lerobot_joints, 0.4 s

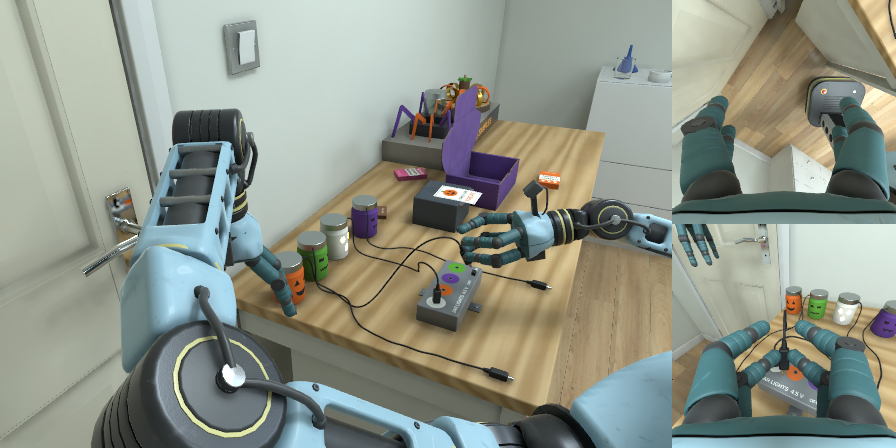R joints 76 45 -69 109 -70 29 -115, 502 46 147, 26 94 -22, 96 -27 -3, 25, tips 18 -22 131, 19 19 131, -19 11 130, -19 -11 130. L joints 11 125 5 96 -53 102 -81, 363 439 192, 0 0 -100, 0 -100 0, 112, tips 19 66 131, 19 -66 131, -19 -66 131, -19 66 131. Torso joints 484. Base. Camera -151 411 576, 86 -18 -47, -21 -98 -2
{"right_j1.pos": 75.6, "right_j2.pos": 44.8, "right_j3.pos": -68.9, "right_j4.pos": 109.3, "right_j5.pos": -69.6, "right_j6.pos": 29.1, "right_j7.pos": -114.8, "right_grip.pos": 23, "right_thumb_x.pos": 18.4, "right_thumb_y.pos": -22.1, "right_thumb_z.pos": 131.2, "right_index_x.pos": 18.6, "right_index_y.pos": 19.2, "right_index_z.pos": 131.1, "right_middle_x.pos": -18.6, "right_middle_y.pos": 10.9, "right_middle_z.pos": 130.3, "right_ring_x.pos": -18.6, "right_ring_y.pos": -10.7, "right_ring_z.pos": 130.1, "left_j1.pos": 11.3, "left_j2.pos": 124.9, "left_j3.pos": 5.4, "left_j4.pos": 96.3, "left_j5.pos": -53.0, "left_j6.pos": 101.9, "left_j7.pos": -81.5, "left_grip.pos": 100, "left_thumb_x.pos": 18.6, "left_thumb_y.pos": 66.1, "left_thumb_z.pos": 131.0, "left_index_x.pos": 18.6, "left_index_y.pos": -66.1, "left_index_z.pos": 131.0, "left_middle_x.pos": -18.6, "left_middle_y.pos": -66.1, "left_middle_z.pos": 131.0, "left_ring_x.pos": -18.6, "left_ring_y.pos": 66.1, "left_ring_z.pos": 131.0, "t1.pos": 483.9, "forward.pos": 0.0, "left.pos": 0.0, "turn_left.pos": 0.0}

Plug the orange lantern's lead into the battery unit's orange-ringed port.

{"right_j1.pos": 54.7, "right_j2.pos": 38.1, "right_j3.pos": -59.8, "right_j4.pos": 104.8, "right_j5.pos": -63.5, "right_j6.pos": 19.7, "right_j7.pos": -140.0, "right_grip.pos": 23, "right_thumb_x.pos": 18.4, "right_thumb_y.pos": -22.2, "right_thumb_z.pos": 131.1, "right_index_x.pos": 18.6, "right_index_y.pos": 19.2, "right_index_z.pos": 130.8, "right_middle_x.pos": -18.6, "right_middle_y.pos": -36.2, "right_middle_z.pos": 82.6, "right_ring_x.pos": -18.6, "right_ring_y.pos": 36.3, "right_ring_z.pos": 83.4, "left_j1.pos": 11.4, "left_j2.pos": 124.9, "left_j3.pos": 5.3, "left_j4.pos": 96.4, "left_j5.pos": -53.0, "left_j6.pos": 101.9, "left_j7.pos": -81.5, "left_grip.pos": 100, "left_thumb_x.pos": 18.6, "left_thumb_y.pos": 66.1, "left_thumb_z.pos": 131.0, "left_index_x.pos": 18.6, "left_index_y.pos": -66.1, "left_index_z.pos": 131.0, "left_middle_x.pos": -18.6, "left_middle_y.pos": -66.1, "left_middle_z.pos": 131.0, "left_ring_x.pos": -18.6, "left_ring_y.pos": 66.1, "left_ring_z.pos": 131.0, "t1.pos": 484.0, "forward.pos": 0.0, "left.pos": 0.1, "turn_left.pos": 0.0}
